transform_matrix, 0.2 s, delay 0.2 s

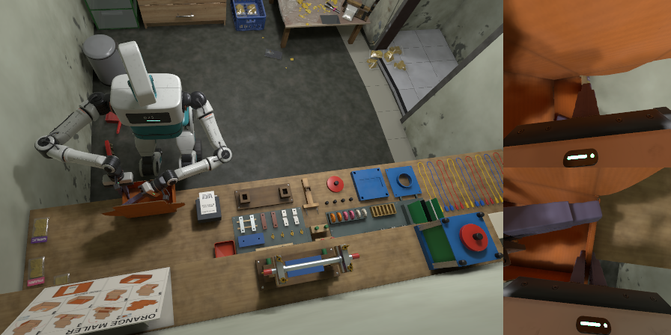R 480 -149 790, 30 0 -95, 7 -100 3, 10. L 553 -135 858, 45 -87 -21, 10 -19 98, 0. Base. Camera 969 289 2326, -37 13 -92, 10 99 10
right matrix: 0.951 0.071 0.302 0.480 0.075 -0.997 -0.003 -0.149 0.301 0.025 -0.953 0.790; gripper: 0.010
left matrix: 0.888 0.098 0.449 0.553 0.459 -0.185 -0.869 -0.135 -0.002 0.978 -0.209 0.858; gripper: 0.000
base: 0.000 0.000 0.000

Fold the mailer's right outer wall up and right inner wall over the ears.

right matrix: 0.953 0.073 0.294 0.479 0.083 -0.996 -0.022 -0.150 0.291 0.046 -0.956 0.787; gripper: 0.007
left matrix: 0.888 0.107 0.447 0.553 0.459 -0.209 -0.863 -0.135 0.001 0.972 -0.235 0.843
